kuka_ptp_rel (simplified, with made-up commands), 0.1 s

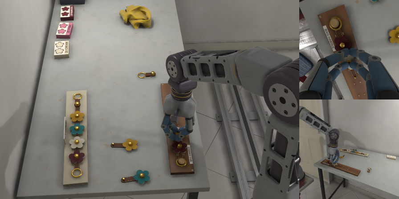R joints 58 1 124 6 60 -45, 523 -293 41, 3 12 -99, 96 -29 0, 0, tips 18 -6 146, 18 7 146, -18 8 146, -18 -9 146. Torso joints 149. Base. Camera 650 454 978, -4 -69 -72, -100 5 1

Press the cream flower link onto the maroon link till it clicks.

GRIP(9.8)
SET_thumb({thumb_x 0.0, thumb_y -5.1, thumb_z -0.1})
SET_index({index_x 0.0, index_y 5.1, index_z 0.0})
SET_middle({middle_x 0.0, middle_y 5.0, middle_z 0.0})
SET_ring({ring_x 0.0, ring_y -5.0, ring_z 0.0})
